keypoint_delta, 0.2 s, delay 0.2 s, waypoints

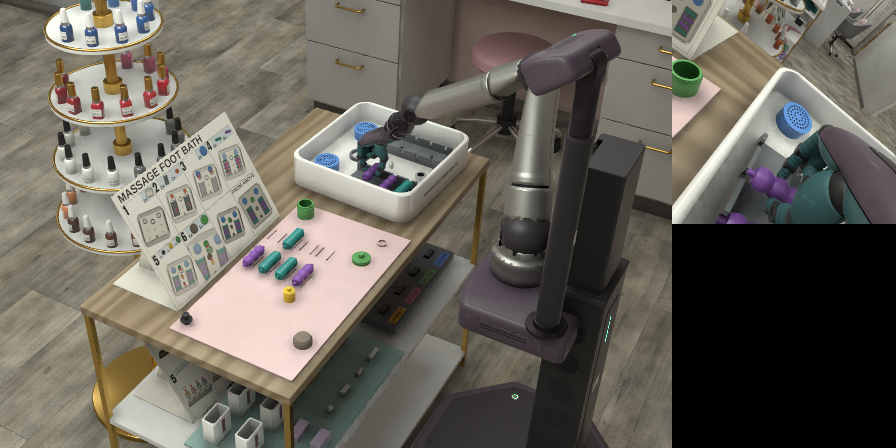R 94 1395 2102, 1 100 0, -83 1 56, 12, tips 15 28 124, 16 63 125, 7 45 62, -10 42 56, -22 42 51. Base. Camera 1474, 0 60 80, 100 0 0

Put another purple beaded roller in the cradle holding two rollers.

R500507500490501507509501494t501510497i501489497m500500500r501499500l500500500 B500500500
